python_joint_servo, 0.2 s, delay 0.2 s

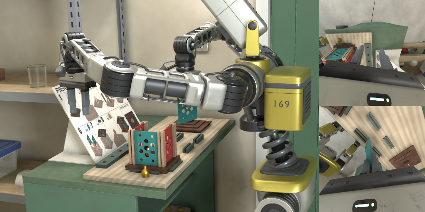R joints 122 41 -104 128 -66 84 18, 311 -131 1025, -2 -3 -100, 90 -44 0, 3. L joints 104 38 -86 75 97 -105 116, 521 235 1074, 0 0 -100, 98 -22 0, 45. Torso joints 393. Base. Camera -365 1546 1440, 41 -88 -23, -91 -42 -4
right.servo_j([2.123, 0.723, -1.822, 2.228, -1.158, 1.464, 0.313])
right.gripper.move(0.003)
left.servo_j([1.811, 0.665, -1.500, 1.307, 1.696, -1.829, 2.017])
left.gripper.move(0.045)
torso.move(0.393)
base.move(0.000, 0.000, 0.000)

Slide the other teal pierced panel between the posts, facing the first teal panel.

right.servo_j([2.187, 0.375, -1.806, 1.922, -0.984, 1.434, 0.860])
right.gripper.move(0.000)
